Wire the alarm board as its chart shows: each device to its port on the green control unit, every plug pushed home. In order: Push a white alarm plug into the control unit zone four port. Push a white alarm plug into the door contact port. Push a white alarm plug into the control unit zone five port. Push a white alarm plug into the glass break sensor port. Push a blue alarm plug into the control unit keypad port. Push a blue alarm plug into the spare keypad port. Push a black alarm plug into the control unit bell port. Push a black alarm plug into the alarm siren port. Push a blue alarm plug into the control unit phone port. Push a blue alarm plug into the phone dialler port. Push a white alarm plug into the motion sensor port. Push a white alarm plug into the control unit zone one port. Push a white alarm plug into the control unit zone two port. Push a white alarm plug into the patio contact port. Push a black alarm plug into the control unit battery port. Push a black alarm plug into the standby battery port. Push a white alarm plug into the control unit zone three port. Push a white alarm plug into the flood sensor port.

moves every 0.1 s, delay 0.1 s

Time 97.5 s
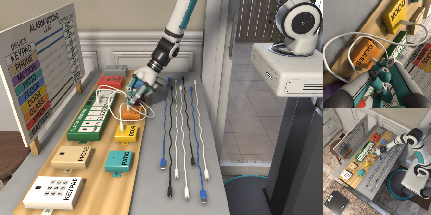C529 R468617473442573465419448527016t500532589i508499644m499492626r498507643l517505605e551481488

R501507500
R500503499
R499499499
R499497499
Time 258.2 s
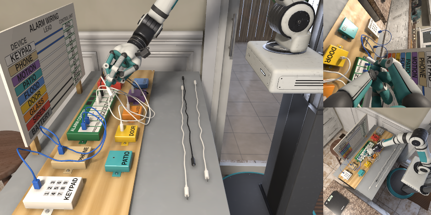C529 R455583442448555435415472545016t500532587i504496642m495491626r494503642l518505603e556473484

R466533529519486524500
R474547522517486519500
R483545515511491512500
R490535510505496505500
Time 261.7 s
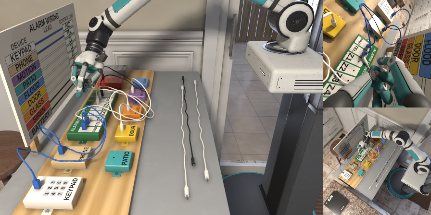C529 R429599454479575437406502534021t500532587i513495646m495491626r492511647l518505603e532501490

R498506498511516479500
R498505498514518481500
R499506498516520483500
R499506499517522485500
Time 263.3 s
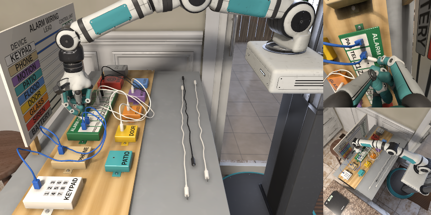C529 R426614454498600497463502593021t500532588i514495646m495491626r492511647l518505603e524522472

R501508501
R501510501
R501509501500500500500
R502508501
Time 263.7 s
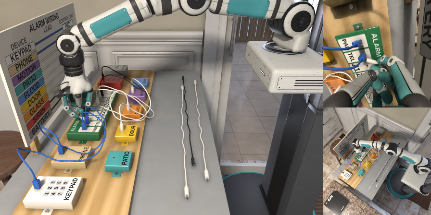C529 R426619454498600497463502593021t500532588i514495646m495491626r492511647l518505603e524525471

R502505501
R501501501
hold
Rr499501500
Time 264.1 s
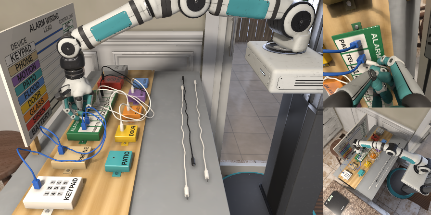C529 R426620454498600497463502593021t500532588i514495646m495491626r492511647l518505603e524526471

Rr499502500
Ri490503497
Ri484505490r500501501
Ri484505489r510487490
Ri485505488
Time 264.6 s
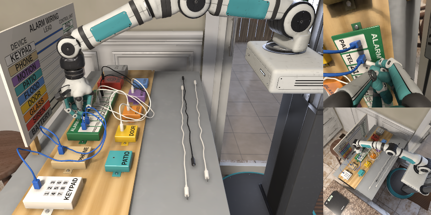C529 R426620454498600497463502593021t500532588i503499641m495491626r492511646l518505603e524526471

Ri486505488
Ri486508488
Rr508492493
hold
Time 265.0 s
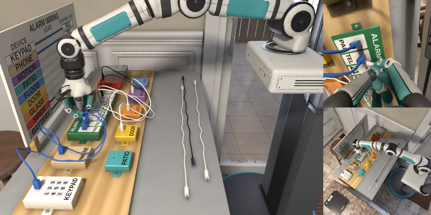C529 R426620454498600497463502593019t500532588i502497641m495491626r493507644l518505603e523526471

hold
hold
R504498505500503500500
R506497510500508500500
R509497513500517500500
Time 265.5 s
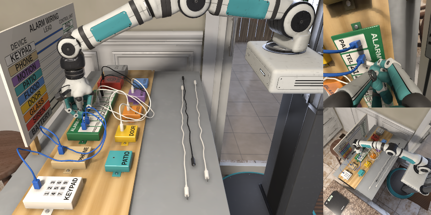C529 R426620455498600497466502594018t500532587i501498640m495491626r494506643l518505603e524524472

R512498513500524500500
R512498509500526500500
R507498504500517500500
R502499501500506500500
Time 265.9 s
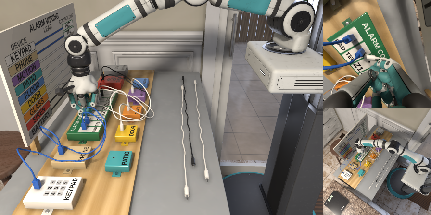C529 R430620459497600497496502600018t500532588i501498640m495491626r494506643l518505603e526517474

R501500501
hold
Ri496504498r502500501
Ri513498507r498505504
hold
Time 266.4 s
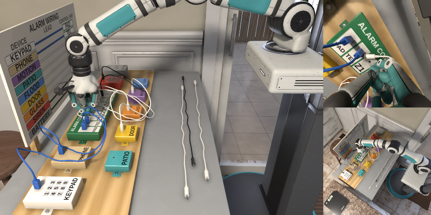C529 R430620459497600498502502600018t500532587i501498640m495491626r493507644l518505603e526517474

hold
hold
Rr500501500
hold
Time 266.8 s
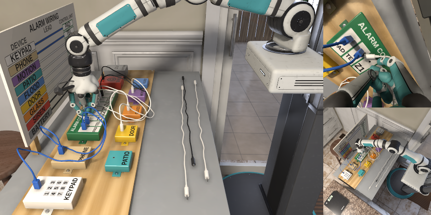C529 R431620459497600498501502600021t500532587i513496646m495491626r492511647l518505603e526517474

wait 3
R501493501
R501487500
R499485499500497499500
R496488497499493498500
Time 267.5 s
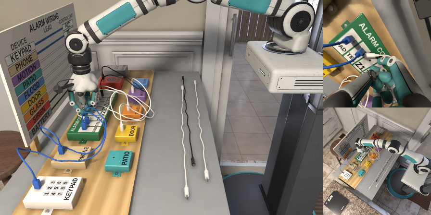C529 R430617459497600498501502600021t500532588i513496646m495491626r492511647l518505603e526515474

R494495494499488497500
R493501492499485497500
R493504493499487497500
R496506495500491498500
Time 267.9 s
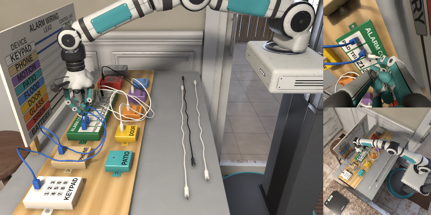C529 R428615456501600497485504599021t500532587i513496646m495491626r492511647l518505603e524523473

R499508498500495499500
R501508500
R502508502
R502507501
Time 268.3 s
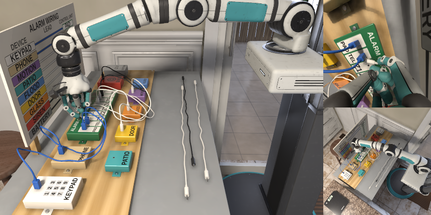C529 R426619455504600497476504597021t500532588i513496646m495491626r492511647l518505603e522533472

R502504501
hold
Ri501499501r499502501
hold
Ri490503497r506492497
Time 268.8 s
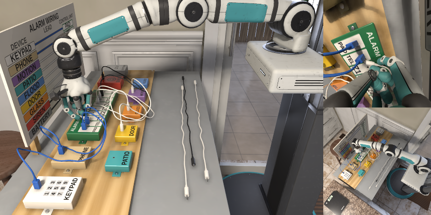C529 R426620455504600497477504597021t500532587i513496646m495491626r492511646l518505603e522534472

Ri484505490r510486490
Ri486505490r509488490
Ri492504494r506493494
Ri494505495r507496495
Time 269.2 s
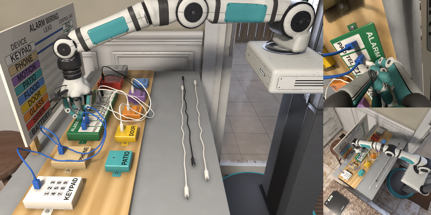C529 R426621455504600497477504597017t500532588i506496643m495491626r494505643l518505603e522534472

Ri495505496
Rr506496495
Ri494504496
hold
Rr506495496
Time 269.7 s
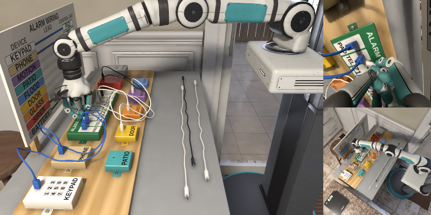C529 R426621455504600497477504597017t500532587i507496643m495491626r494506643l518505603e522534472

hold
hold
Ri485506489r511488489
hold
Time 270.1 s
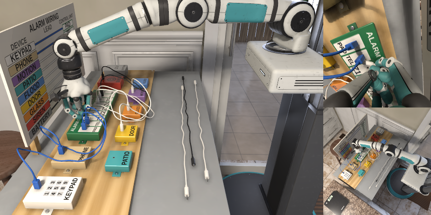C529 R426621455504600497477504597018t500532588i507496644m495491626r494506643l518505603e522534472

hold
Ri487508489r511490490
hold
hold
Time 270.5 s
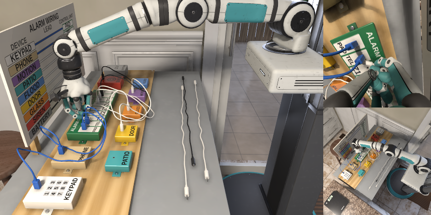C529 R426621455504600497477504597017t500532587i505495643m495491626r494504643l518505603e522534472

hold
hold
hold
R501489504
R501481506498500501500
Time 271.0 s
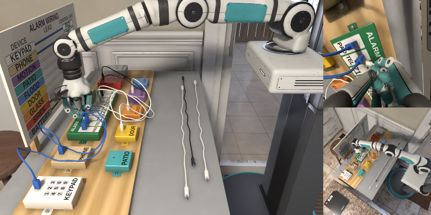C529 R426621455504600497477504597017t500532588i505495643m495491626r494504643l518505603e522534472

R502480507492494502500
R503485507486486502500
R503489507482482503500i487507489
R503493506480481506500
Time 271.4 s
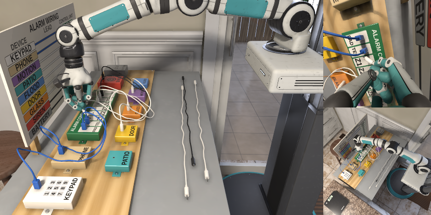C529 R427613457503598479460520589016t500532587i505495642m495491626r495503642l518505603e523524478

R504494506480481508500
R504493505480482511500i487507489r509492492
R503494505480484513500
R503494505481485516500
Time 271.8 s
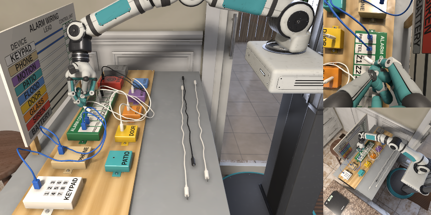C529 R427611458499589454437534569016t500532587i504495642m495491626r495502642l518505603e524520485

R504495505483487518500
R504494505484489520500
R505495504486490522500
R505495503488492524500
